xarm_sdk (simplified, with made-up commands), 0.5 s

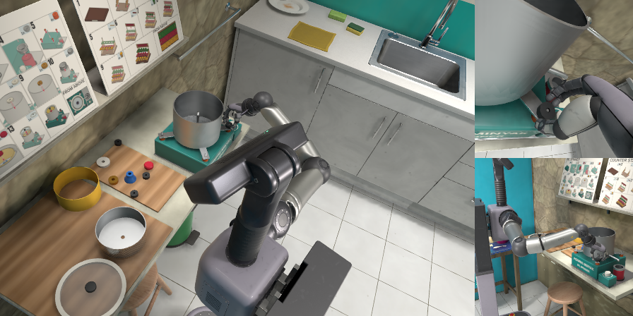R 439 -508 120, 7 19 -98, 93 -37 0, 30, tips 12 18 104, 20 60 105, 5 61 105, -8 34 55. Base. Camera -66 347 1020, 31 -60 -74, -79 -60 16
arm.set_servo_cartesian([438.9, -507.7, 120.4, -180.0, -11.6, 68.4])
arm.set_gripper_position(318)
arm.move_thumb(12.3, 17.7, 104.2)
arm.move_index(20.4, 60.0, 105.2)
arm.move_middle(5.3, 60.9, 105.4)
arm.move_ring(-8.2, 33.7, 55.3)
base.move(0.0, 0.0, 0.0)

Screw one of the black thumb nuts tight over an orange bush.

arm.set_servo_cartesian([439.4, -507.7, 119.2, -180.3, -11.3, 91.3])
arm.set_gripper_position(320)
arm.move_thumb(11.9, 17.8, 104.2)
arm.move_index(20.9, 60.1, 105.2)
arm.move_middle(5.2, 60.1, 105.5)
arm.move_ring(-8.2, 33.7, 55.4)
base.move(0.1, 0.0, 0.0)
